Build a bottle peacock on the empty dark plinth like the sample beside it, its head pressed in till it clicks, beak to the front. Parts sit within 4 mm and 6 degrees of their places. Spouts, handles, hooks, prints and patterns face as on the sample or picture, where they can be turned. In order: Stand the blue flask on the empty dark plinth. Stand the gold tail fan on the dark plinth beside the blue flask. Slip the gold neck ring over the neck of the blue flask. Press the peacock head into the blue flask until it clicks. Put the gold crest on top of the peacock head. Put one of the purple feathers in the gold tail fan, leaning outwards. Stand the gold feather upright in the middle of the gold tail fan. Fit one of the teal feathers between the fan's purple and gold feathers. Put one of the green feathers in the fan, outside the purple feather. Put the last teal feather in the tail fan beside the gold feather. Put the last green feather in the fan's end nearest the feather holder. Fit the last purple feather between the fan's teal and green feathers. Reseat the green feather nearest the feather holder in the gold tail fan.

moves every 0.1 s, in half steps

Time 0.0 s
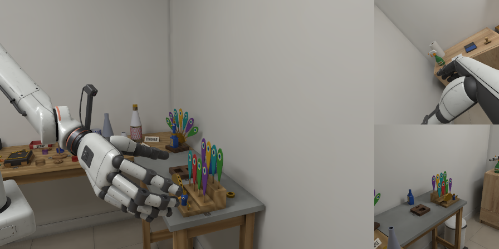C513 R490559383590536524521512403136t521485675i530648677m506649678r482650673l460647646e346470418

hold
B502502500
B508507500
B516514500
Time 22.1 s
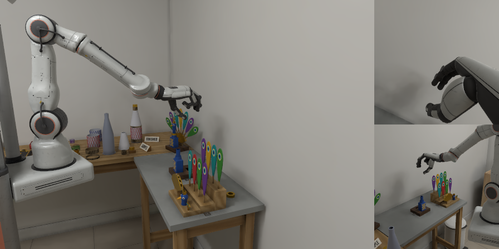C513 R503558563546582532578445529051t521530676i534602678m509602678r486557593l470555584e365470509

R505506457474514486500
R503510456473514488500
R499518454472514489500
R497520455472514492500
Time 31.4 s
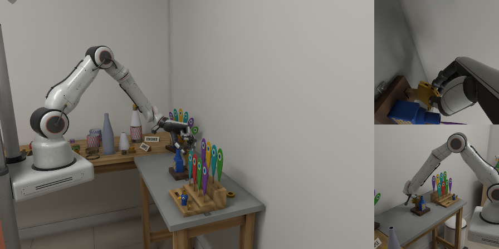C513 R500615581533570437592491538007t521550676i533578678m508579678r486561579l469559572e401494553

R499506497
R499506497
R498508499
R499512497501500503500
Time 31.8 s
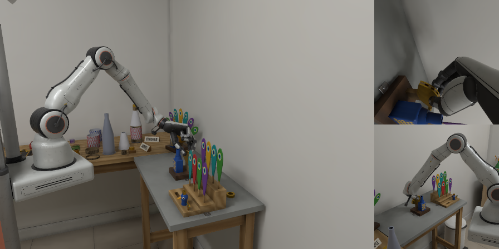C513 R500616581533570437592491538007t521550676i533578678m508579678r486561579l469559572e401495553

R500514496
R500516496501498503500
R500518496
R498518495
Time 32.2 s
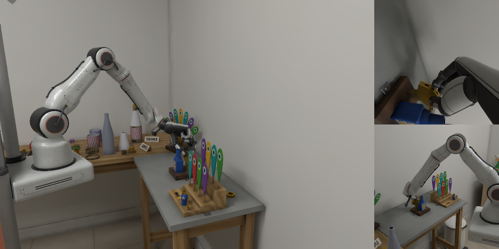C513 R500618581533570437592492539007t520550676i533578678m508579677r486561579l469559572e402495554

R498520495
R497522494
R497522494
R498520495
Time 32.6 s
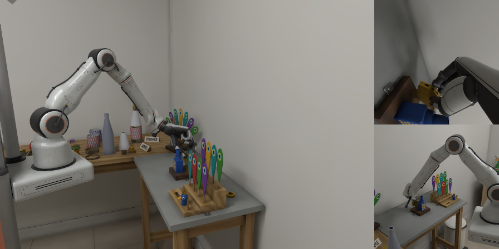C513 R500620581533570437592492539007t520550676i533577678m508579677r486561579l469559572e403497555

R498520495
R497524494
R501498498500500500500t507539483i496479491
hold
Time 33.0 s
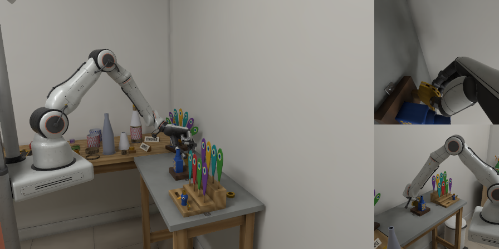C513 R500621581533570437592492539007t519550676i533578678m508579678r486561579l469559572e403497555

hold
hold
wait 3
R498498499501500498500
R498498499502500496500
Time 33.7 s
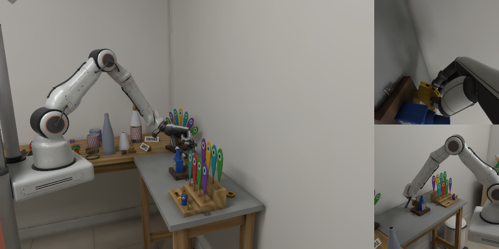C513 R500621581533570437592492539007t519550676i534578678m508579678r486561579l469559572e403497555

R500498500502498496500
R500498500
hold
hold
R500498500501500498500t506539484
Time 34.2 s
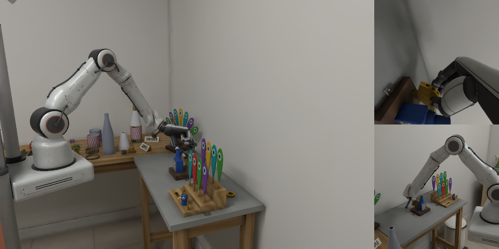C513 R500621581534570438591490539007t519550676i534577678m508579678r486561579l469559572e403497555

R498498499502500496500
hold
R498498499502498496500
hold
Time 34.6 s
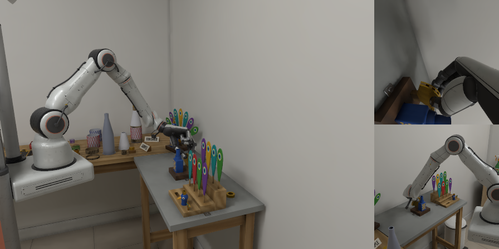C513 R500621581536570438591488539007t518550676i534577678m508580678r486561579l469559572e403497555

R500498500
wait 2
Rt503520493i498489496m500490495
Rt501500500i500499500m500499500
Rt500499500i500501500m500501500
Rt500499500i499502500m500501500
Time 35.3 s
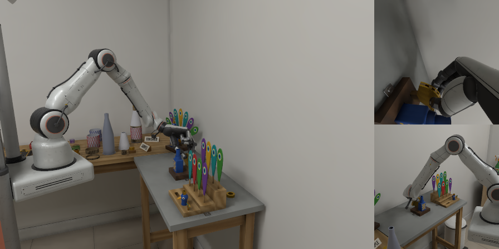C513 R500621582536570439591488540011t518547676i534578679m508581679r486561579l469559572e403497555

Rt500499499i500502499m500502499
Rt500499500i500503500m500503500
Rt500497500i500504500m499504500
hold
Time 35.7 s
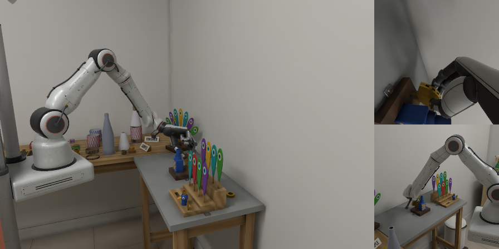C513 R500621582536570439591488540016t518545676i534582678m508584678r486561579l469559572e403497555

Rm500502500r500500501l500500501
Rt502501500i500503500r500500504l501497504
Rt503503501m501501500r500498505l501496505
Rr500497509l501497508
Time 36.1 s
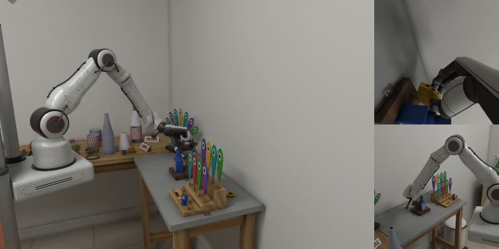C513 R500621582536570439591488540019t519544676i534585678m508586678r486560582l469557575e403497555

Rr500498508
R499496497t501501500r500499506l501500505
R499490497r500500503
R498480499r500500502l501500502
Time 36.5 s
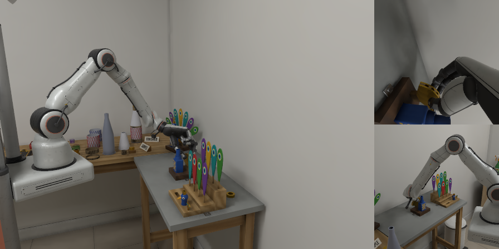C513 R500620582536570439591488540019t521546677i534586678m508586678r486557591l470555583e403496555

R498468499
R498456499
R499444497
R501442498
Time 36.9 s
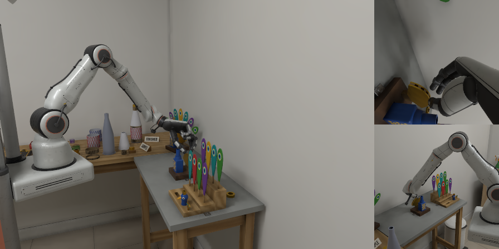C513 R500611582537570439591488540018t521546677i534586678m508586678r486558592l470555584e399492551

R501446498m501500500r500500501
R500456500l500500501
R498470499
R499482497
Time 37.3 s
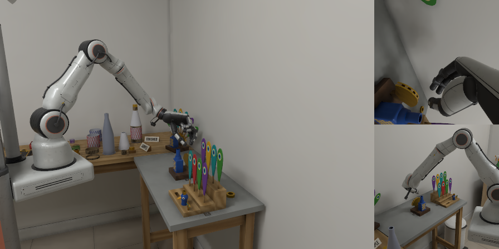C513 R500602582536570439591488540018t521547677i534586678m509586678r486558593l469555584e396488547

R499492497
hold
hold
hold
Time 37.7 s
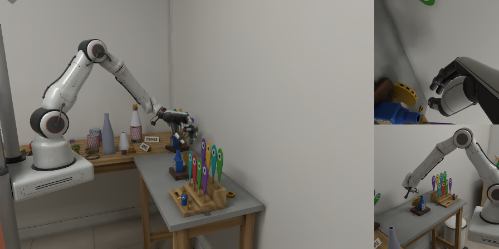C513 R500601582536570439591488540018t521547677i534586678m509586678r486558593l469555585e396487547

Rt500498501i500503501m500499499
Rt500486503i499519504m499490492
Rt500464503i497540503m498474465
Rt500450500i492548499m499478445
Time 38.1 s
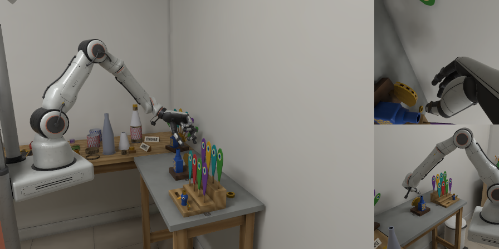C513 R500601582536570439591488540047t521522680i532616682m507565654r486558593l469555585e396487547

Rt500453496i493542495m501490444
Ri492524494m502499468
Ri494510497m501499487
Rm500500494
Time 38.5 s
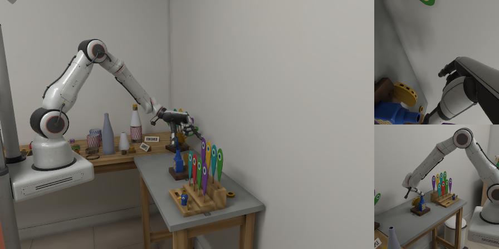C513 R500601582536570439591488540098t521485675i522649676m509560609r486558593l469555585e396487547

Rt500499500
R499496497t500505502i500491502
R505488496500502500500t500511502i500485502
R509476491500504500500t500514501i500484501
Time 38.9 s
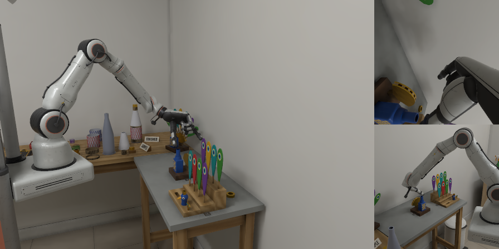C513 R501600581536570438591488539089t521490677i521639678m509562606r486558593l469555585e396487547

R518458487502506501500t500511500i500488500
R526440480504510502500t500509500i500489500
R538428471504514502500t500511500i500488500
R549426463504518502500t500511500i500489500
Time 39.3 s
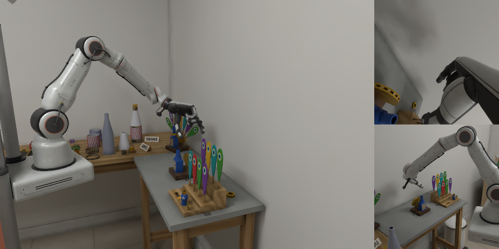C513 R508586576529572437594488531062t521507677i521620678m509562606r486558593l469555585e395485543

R559436452505522503500t500510500i500489497
R566450444507526504500t500509500i500488489
R570468433507528504500t500509498i501488481
R570486428505526503500t500509494i501492485
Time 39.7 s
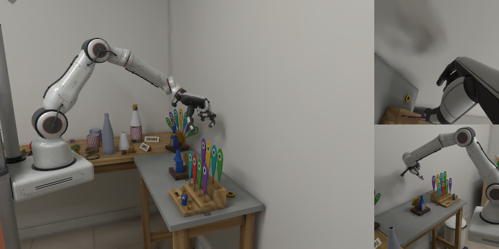C513 R521578563514576437599491511042t521519676i522603663m509562606r486558593l469555585e402487540

R566506426506526501500t501509488i501497491
R563522425508526502500t502509484i501499496
R556538425506524501500t500504490
R551548425507522499500t500504490
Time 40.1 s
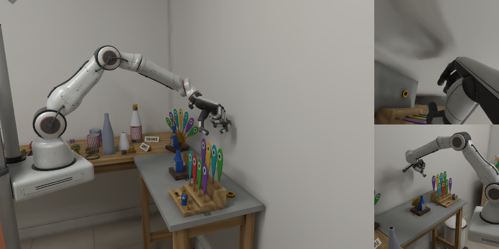C513 R534584547500580440599493490031t522529660i523601656m509562606r486558593l469555585e413495538

R544558430507520499500t499501501i500498499m500500499
R537564434507518499500t500507500i501493498m500500496r500500497l501501497
R531572437505518498500t501501498i500499500m500500499r500499500l501500500
R527578440505516498500t501500495i499502501m500500501
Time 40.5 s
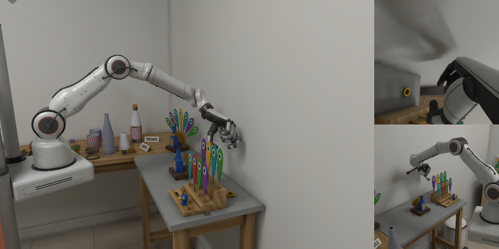C513 R542599533490583445597495475025t523533658i524598656m509562604r486557592l470555584e424504536

R526582443504514500500i499504501
R521582448504512500500t500499498r500500501
R515588454505512498500
R514590457505510498500
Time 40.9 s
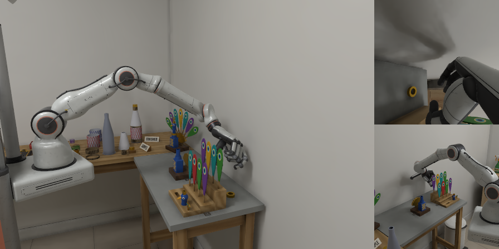C513 R546618522484585450594498465028t523532655i523601656m509562605r486557594l470555585e434515533

R512590465504508497500
R510588469504506497500
R506576480501504498500
R503558486501504498500
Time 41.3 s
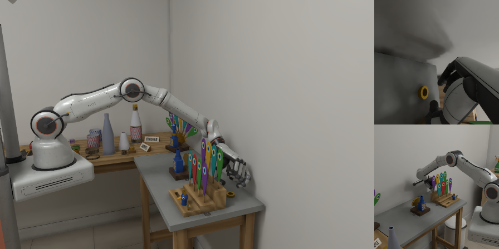C513 R548636516481586452592498460028t523532655i523601656m509562605r486557594l470555585e440527531

R499538493
R499522497
hold
hold
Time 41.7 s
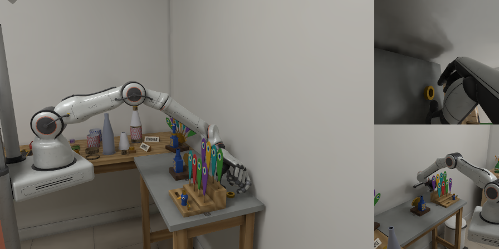C513 R548641515481586453592498460028t523532655i523601656m509562605r486557594l470555585e442531531

hold
R496498500
hold
hold
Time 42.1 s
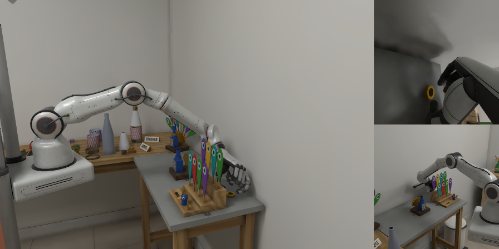C513 R548641515481586453592498460028t523532655i523601656m509562605r486557594l470555585e441531531

R500500500
R499502502
R497506501
R496508503
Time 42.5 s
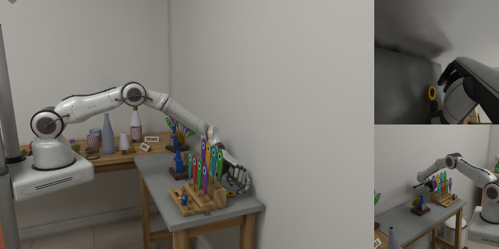C513 R548642515481586453592498460028t523532655i523601656m509562605r486557594l470555585e442532531

R497508501
R497508501
R498508499
R498508499
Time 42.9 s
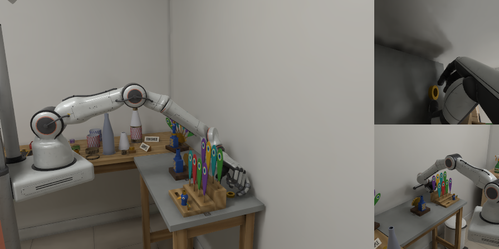C513 R548645516481586453592498460028t523532655i523601656m509562605r486557594l470555585e442534531

R498506499
R497506501
R497504501
R497504501
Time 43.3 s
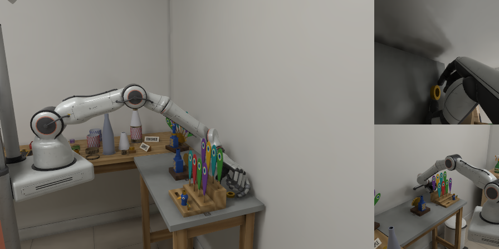C513 R548646516481586453592498460028t522532654i523601656m509562605r486557594l470555585e442535531

R498506499
R498496499t502500501
hold
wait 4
Rt501507500i500495500
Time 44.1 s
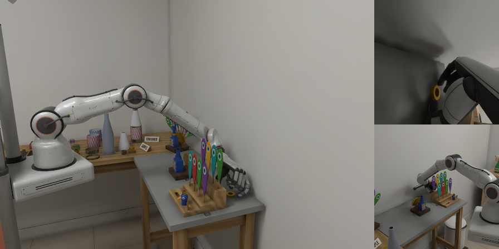C513 R548646516481586453592498460028t523532655i523601656m509562605r486557594l470555585e442534531

hold
Ri501495500
Rt501503500i501495500
hold
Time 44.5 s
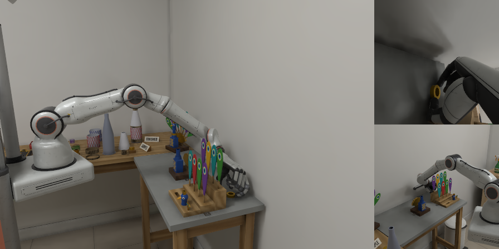C513 R548646516481586453592498460019t524539655i524595656m509562605r486557594l470555585e442534531

Rt500499500i500499500
Rt500500499i500498499m500500499r500500499l500500499
Rt500504498i500495498m500500495r500500496l500500497
Rl501501496
Rt501504499m500500495r500500496l501501496
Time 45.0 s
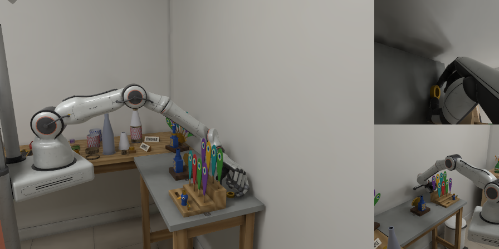C513 R548646516481586453592498460017t524539654i524593656m509562601r486557590l470556581e442534531

Rm500500496r500500496l501501496
Rm500500496r500500496
Rm500500496r500501496l500501497
Rm500500496r500501496l500501497
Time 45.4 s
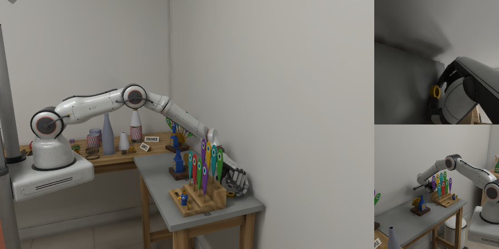C513 R548646516481586453592498460017t524539654i524593656m509562596r486557585l470557577e442534531

Rm500500496r500501496l500501497
Rm500501496r499501497l500501497
hold
R497498501m500501498r499502499l500501499
hold
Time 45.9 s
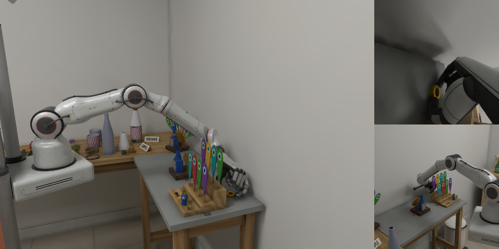C513 R548646516481586453592498460017t524539654i524593656m509563591r486559581l469559574e442534531

hold
Rr500502499
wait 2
R497494501
R497486501
R496470503
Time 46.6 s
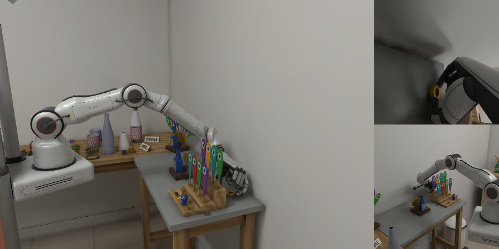C513 R548645516481586453592498460018t524539654i524593656m509563590r486561581l469559574e442534531

R495454504500498500500
R494436511501496498500
R492420516499494497500
R491406522498494499500t500504499
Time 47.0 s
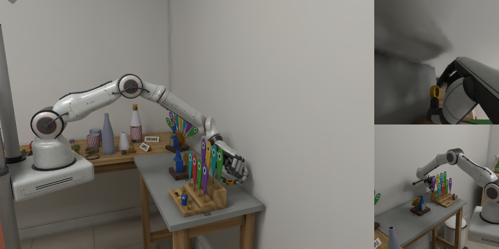C513 R547629519485586452593496463018t524539654i524593656m509563590r486561581l469559574e438524531

R489402526498494499500t500505499i501495499m500501499r500500499l500500499
R485402528498492499500t500506499i501494499
R480406530498492499500i501493498
R468422535501492498500t500507498i501492497
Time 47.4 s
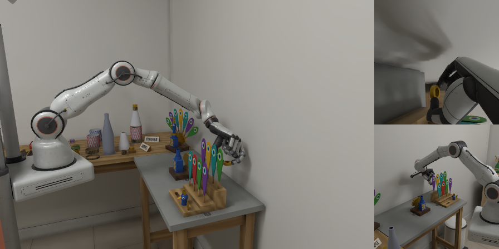C513 R544609525489586450595494469018t524539655i524592656m509564590r486561580l469559573e430510532

R454442544501490498500t500508497
R436466552499488497500t501509497
R424484557496488498500t501510497i501491497r500501499
R418496561498488499500
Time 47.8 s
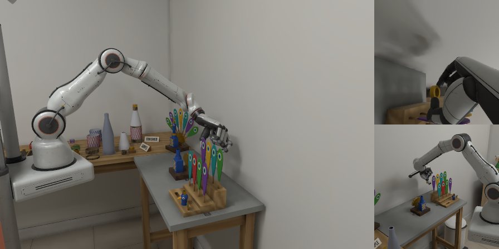C513 R533603535496586449597491477017t524540654i524592656m509564590r486561580l469559573e419498534

R414498563499488497500
R411500561499488497500
R411500561499488497500
R413500562501488498500
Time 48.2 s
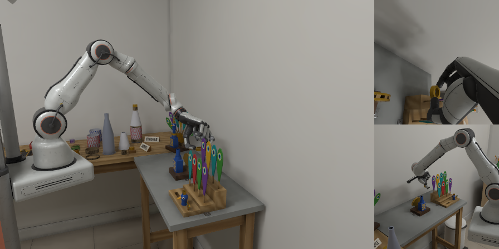C513 R515603549504586448598488487017t524540654i524592656m509564590r486561579l469559572e407489537

R412500564500488500500
R414502563498488499500
R418504561498488499500
R426508554500490500500
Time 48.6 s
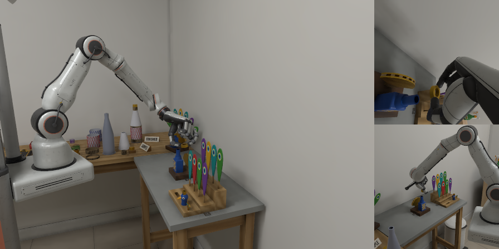C513 R495603565513585449599485499017t524540654i524592656m509564590r486561579l469559572e396484540

R439510542500492500500
R458518528500494500500
R476520515
R490518506
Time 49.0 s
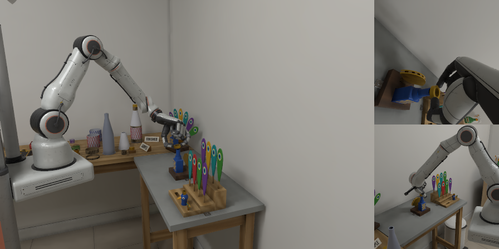C513 R487607571515585449599484503017t524540654i524592656m509564590r486561579l469559572e393484543

R497510501t501508498i501492497m500500499l501501500
R499504497502500501500t501505498i501494498
Rt501504499i501496499
Rm500500501r499500500
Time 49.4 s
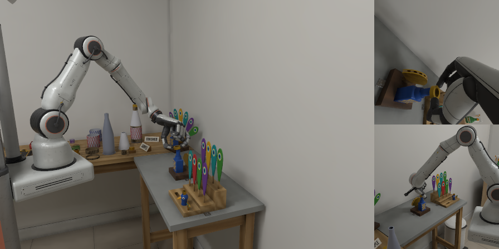C513 R487608571515585449599484502018t524539655i524592657m509564589r486561579l469560572e393484543

Rl500499501
Rr500500501
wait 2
R502500496
hold
R499498497
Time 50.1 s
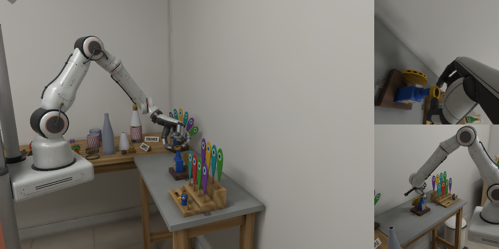C513 R487608571515585449599484502018t524539655i525592657m509564590r486561580l468559573e393485543

hold
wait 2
R501498498501498503500
R503500499
R501502498501500503500
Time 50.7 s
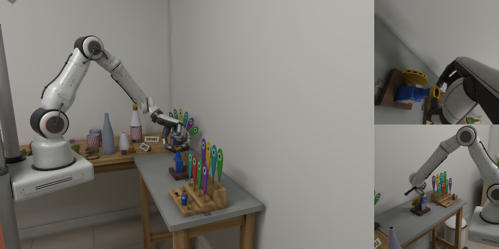C513 R488608571514585450599486503018t524539655i525592657m509564590r486561580l468559573e393484543

R501504498
R504502497502500501500
R503502499501500503500
R503504499500500504500
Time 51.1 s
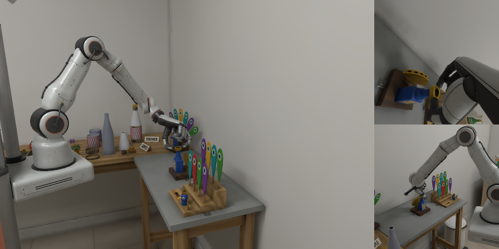C513 R488609571512586450599488503018t524539655i525592657m509564590r486561580l468559573e394485543

R501506498500500509500
R501506498500500516500
R501508498500500516500
R501508498501500512500i501495498l501500500
